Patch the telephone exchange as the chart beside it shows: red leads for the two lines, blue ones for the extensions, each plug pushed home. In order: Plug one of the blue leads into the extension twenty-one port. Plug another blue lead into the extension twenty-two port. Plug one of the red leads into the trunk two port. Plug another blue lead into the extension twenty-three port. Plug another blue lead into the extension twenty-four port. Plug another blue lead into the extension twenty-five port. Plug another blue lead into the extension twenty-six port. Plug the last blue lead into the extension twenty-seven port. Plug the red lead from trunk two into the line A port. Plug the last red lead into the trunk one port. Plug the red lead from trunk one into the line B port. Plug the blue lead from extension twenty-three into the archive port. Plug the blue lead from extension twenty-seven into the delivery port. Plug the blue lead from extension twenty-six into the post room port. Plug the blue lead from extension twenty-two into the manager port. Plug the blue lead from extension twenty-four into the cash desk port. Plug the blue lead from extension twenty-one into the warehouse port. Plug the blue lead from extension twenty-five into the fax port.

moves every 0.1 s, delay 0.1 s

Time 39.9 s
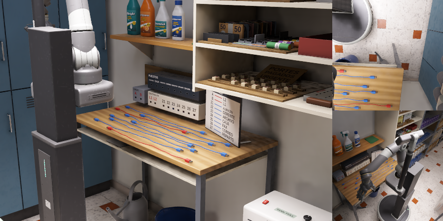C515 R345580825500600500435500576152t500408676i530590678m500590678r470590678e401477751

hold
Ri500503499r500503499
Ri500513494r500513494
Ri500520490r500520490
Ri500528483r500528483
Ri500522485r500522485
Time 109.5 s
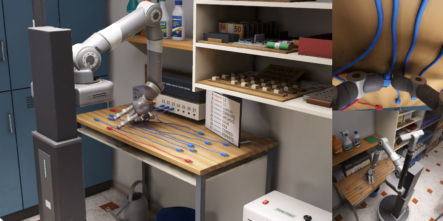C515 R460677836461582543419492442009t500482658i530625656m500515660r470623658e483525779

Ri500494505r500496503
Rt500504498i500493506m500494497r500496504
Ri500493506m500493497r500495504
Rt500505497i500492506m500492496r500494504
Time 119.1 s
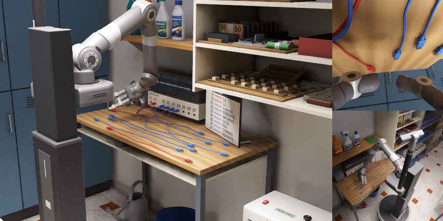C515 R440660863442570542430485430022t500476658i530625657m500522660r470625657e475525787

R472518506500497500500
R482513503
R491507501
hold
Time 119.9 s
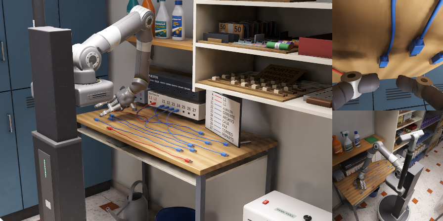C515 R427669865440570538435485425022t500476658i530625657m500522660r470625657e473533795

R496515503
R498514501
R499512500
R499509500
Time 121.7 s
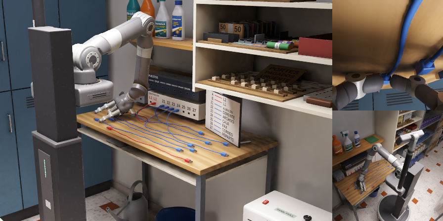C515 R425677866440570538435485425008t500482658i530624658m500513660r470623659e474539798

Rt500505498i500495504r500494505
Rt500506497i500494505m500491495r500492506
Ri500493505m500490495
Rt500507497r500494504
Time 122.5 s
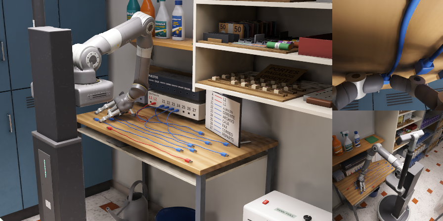C515 R425677866440570538435485425008t500482658i530615665m500513660r470608669e474539798

R501490501501502499500
R504480502502504499500i500492505m500485491r500496502
R509473502502509500500t500510494i500493504m500484491r500496502
R514472503501514500500t500508496i500492504m500487494r500494504
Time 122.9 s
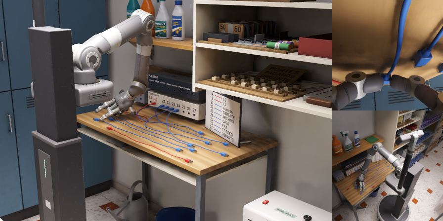C515 R426671867442570541432486428008t500482658i530607670m500513660r470604671e475533793

R517474504500516500500t500506497i500492504m500490495r500493504e515481472
R517476504500517500500i500494503r500494503e517486471
R517480504501516499500i500495503e516490473
R515484503501515499500t500508495i500496502m500488493r500498501e511492479
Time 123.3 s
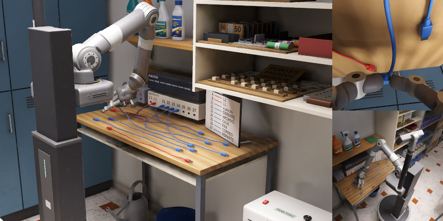C515 R434660869454570555416486447007t500482659i530599674m500513661r470597675e481526782

R513487503500514500500t500509495i500497502m500487492e499488490
R513488503500514500500t500508495i500498501m500488493r500498501e485481502
R514489504501515500500t500509495m500487492
R517488505501517500500t500510494m500485491r500499500
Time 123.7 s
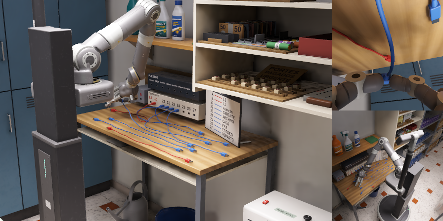C515 R440655870466571562408487464007t500482659i530595676m500513661r470595676e480521779

R518487505500518499500t500511493m500483489
R518487504500518499500t500512492m500481488
R519487503500518499500t500513492
R522489499500518499500
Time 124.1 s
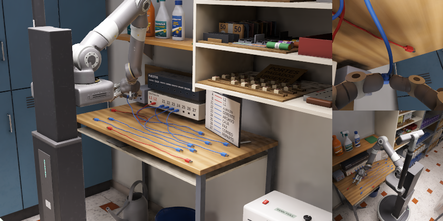C515 R448649872483570569401487489007t500482659i530595676m500513661r470594676e468511783

R525491495500518499500
R530495487500518499500
R535498480500518499500
R538501474500516499500
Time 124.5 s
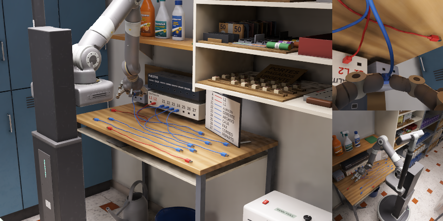C515 R459646870503570571402488516007t500482659i530595676m500513661r470594676e459505784

R539504470500514499500
R539506468500513499500
R539507468500513499500t500511493i500499500m500483489e512501491
R538507468500512499500t500510494m500485491r500499500e514503490
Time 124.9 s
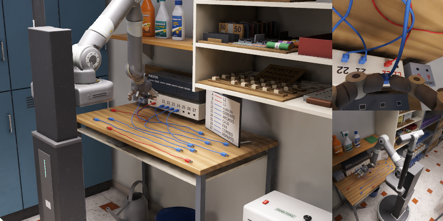C515 R479647855521570568409489540007t500482659i530595676m500513661r470594676e462504780

R538506468500512500500t500509495m500487492e513503490
R538506468499512500500t500506496i500500501m500490494r500499501e512503491
R539508469499512499500e513505492
R540513475500511499500r500501500
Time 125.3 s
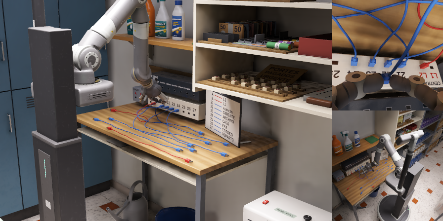C515 R497650841533570563418489556007t500482659i530594676m500513661r470594676e469506776

R540518483500510500500
R536523494500508500500
R528525503t500507496i500500499m500489494
R520521507499502499500t500508495i500501499m500488493
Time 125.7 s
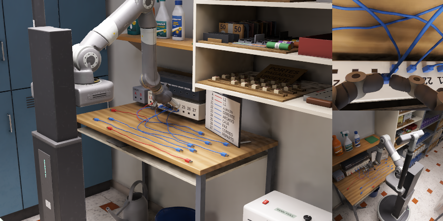C515 R513659836541570558426489566007t500482659i530594677m500513661r470594676e477515777

R512514507t500510495m500486492
R505506505t500511494m500483490
Rt500510494i500499500m500485491
Rt500507496m500490494r500499500
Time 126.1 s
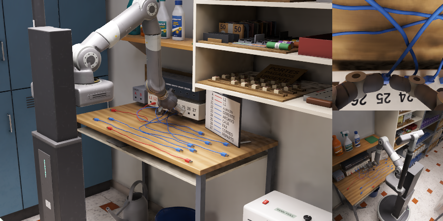C515 R518664838542570557426490567007t500482659i530595676m500513661r470594676e478519779

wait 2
Rr500501500
hold
R499499501
hold
R500500500
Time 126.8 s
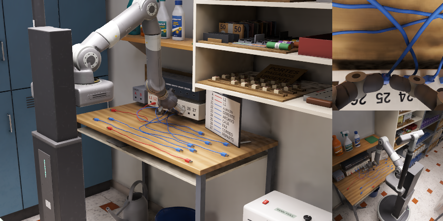C515 R518664839542570557426490567007t500482659i530594676m500513661r470595676e478519779

hold
hold
R501500500501500501500
R502500501501499501500
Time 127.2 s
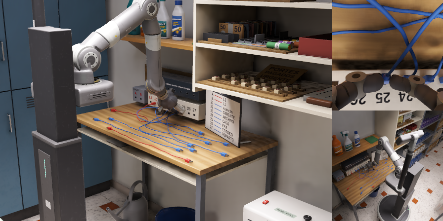C515 R518664838542570557426490567007t500482659i530594676m500513661r470595676e479519779

R503500501501499501500
R504500501501499502500
R504501502
R504501502
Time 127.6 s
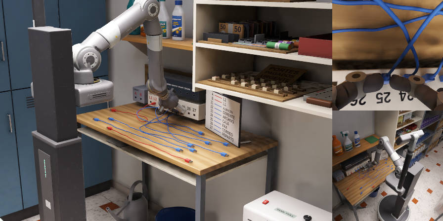C515 R519664839540570559426488566007t500482659i530594676m500513661r470595676e480519777

R504500503
R504499504
R504500504t500508496m500488494
R503500503t500509495i500501500m500486492
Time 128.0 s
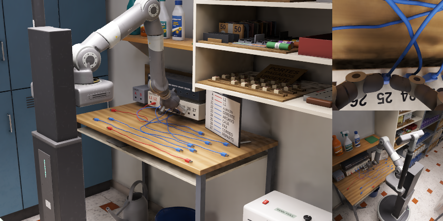C515 R520664840540571559426487565007t500482658i530594676m500513661r470595676e481520777

Rt500510494m500485491
Rt500511494m500483490
Rt500513493m500480488
R503500502m500479487
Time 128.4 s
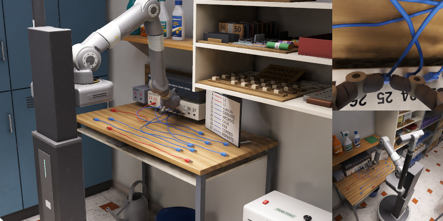C515 R521664840540570559426487566007t500482658i530596676m500513661r470595676e481520777

R505500504i500499501
R507500506t500513492
R509500508
R510500509
